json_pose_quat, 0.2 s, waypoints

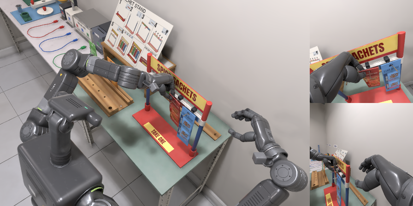R 539 -360 394, 8 79 -61, 75 36 56, 36, tips 15 21 124, 21 72 125, 4 72 125, -12 73 122, -27 75 109. L 546 -89 307, 28 -34 -90, -96 -2 -29, 0, tips 15 -38 125, 17 -51 126, 6 -43 71, -10 -41 63, -22 -39 57. Base. Camera 13 -479 1003, 49 44 -75, 71 -70 5
{"right": {"position": [0.539, -0.360, 0.394], "rotation": [0.147, -0.387, -0.810, -0.414], "gripper": 0.036, "thumb": [0.015, 0.021, 0.124], "index": [0.021, 0.072, 0.125], "middle": [0.004, 0.072, 0.125], "ring": [-0.012, 0.073, 0.122], "little": [-0.027, 0.075, 0.109]}, "left": {"position": [0.546, -0.089, 0.307], "rotation": [0.021, 0.679, -0.699, 0.224], "gripper": 0.000, "thumb": [0.015, -0.038, 0.125], "index": [0.017, -0.051, 0.126], "middle": [0.006, -0.043, 0.071], "ring": [-0.010, -0.041, 0.063], "little": [-0.022, -0.039, 0.057]}, "base": [0.000, 0.000, 0.000]}

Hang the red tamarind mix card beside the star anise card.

{"right": {"ring": [-0.012, 0.072, 0.122], "little": [-0.027, 0.074, 0.109]}, "left": {"position": [0.545, -0.090, 0.304], "rotation": [0.040, 0.688, -0.689, 0.223], "thumb": [0.015, -0.041, 0.124], "index": [0.018, -0.046, 0.124], "middle": [0.006, -0.043, 0.070], "little": [-0.021, -0.039, 0.056]}}
